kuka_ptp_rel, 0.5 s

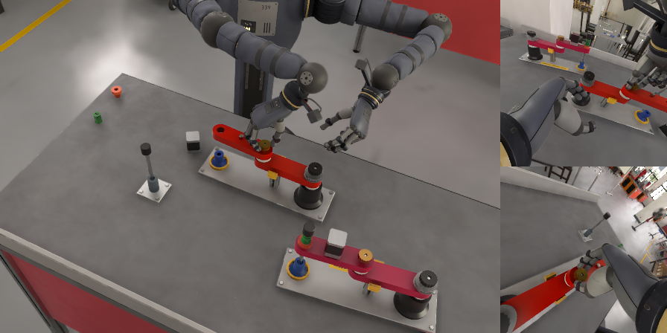R joints 103 -20 -98 36 77 -115 123, 598 57 163, 0 0 -100, 26 -96 0, 25, tips 15 26 124, 25 65 125, 7 66 126, -11 43 56, -22 42 51. L joints 76 80 -78 119 82 -31 70, 530 227 143, 13 -76 -64, -99 -17 0, 56, tips 15 -11 124, 24 -82 126, 6 -82 125, -10 -40 66, -22 -40 59. Torso joints 592. Base. Camera 1448 40 1077, -64 -1 -77, -8 100 5

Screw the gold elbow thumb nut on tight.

R: PTP_REL {A1 -0.04, A2 -0.16, A3 -0.06, A4 -0.33, A5 -0.04, A6 0.06, A7 -0.19}
R: GRIP(50.8)
R: SET_thumb({thumb_x 0.1, thumb_y -12.5, thumb_z 0.2})
R: SET_index({index_x -0.3, index_y 13.8, index_z 0.1})
R: SET_middle({middle_x 0.1, middle_y 12.8, middle_z 0.2})
R: SET_ring({ring_x 0.3, ring_y -2.2, ring_z 5.3})
R: SET_little({little_x -0.2, little_y -0.9, little_z 4.9})
L: PTP_REL {A1 -0.02, A2 -0.04, A3 -0.01, A4 -0.10, A5 0.10, A6 0.02, A7 -0.11}
L: GRIP(55.9)
